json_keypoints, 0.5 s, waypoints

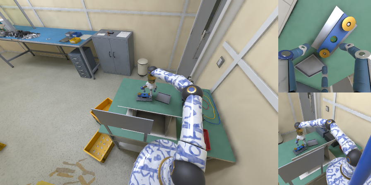R 621 188 79, 0 0 -100, 98 21 0, 89, tips 0 -53 147, 46 26 146, -45 26 146. Base. Head 11 49. Camera 17 167 767, 65 13 -75, 20 -98 0
{"arm": {"points": [621.1, 187.0, 199.1, 568.2, 175.9, 78.9, 674.8, 199.2, 79.4], "thumb": [0.0, -52.5, 146.6], "index": [45.8, 26.3, 146.4], "middle": [-45.3, 26.3, 146.4]}, "base": [0.0, 0.0, 0.000], "head": [0.200, 0.849]}

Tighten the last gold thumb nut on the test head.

{"arm": {"points": [609.6, 190.1, 229.5, 582.8, 153.5, 105.7, 657.0, 233.6, 114.4], "thumb": [0.0, -52.7, 146.6], "index": [46.2, 26.0, 146.3], "middle": [-45.2, 26.5, 146.6]}, "base": [0.0, -0.1, 0.000]}
